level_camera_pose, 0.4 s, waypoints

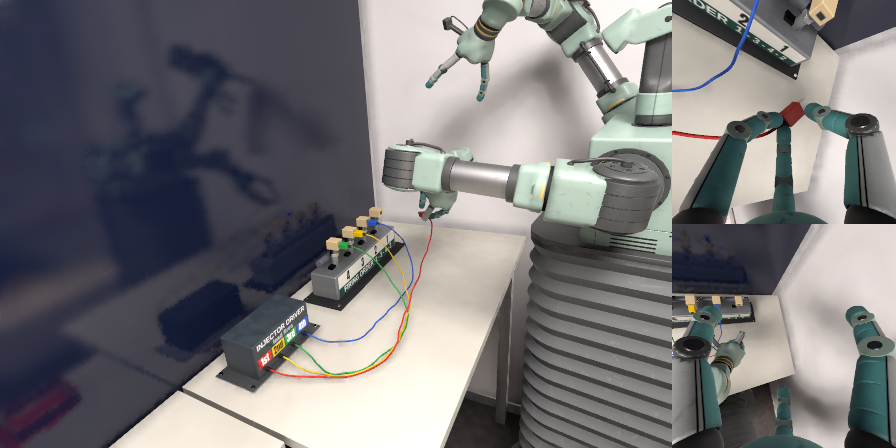R 315 66 1157, -27 68 68, 92 -3 40, 142, tips 0 -82 147, 71 41 147, -71 41 147. L 234 454 1178, -25 77 59, -31 -64 70, 22, tips 0 35 147, 9 -5 147, -9 -6 147. Base. Camera 630, -4 36 93, 99 11 0
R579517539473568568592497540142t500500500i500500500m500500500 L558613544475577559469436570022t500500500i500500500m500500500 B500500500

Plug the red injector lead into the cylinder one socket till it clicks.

L551613556455576546447436555007t500501500i491502496m509502496
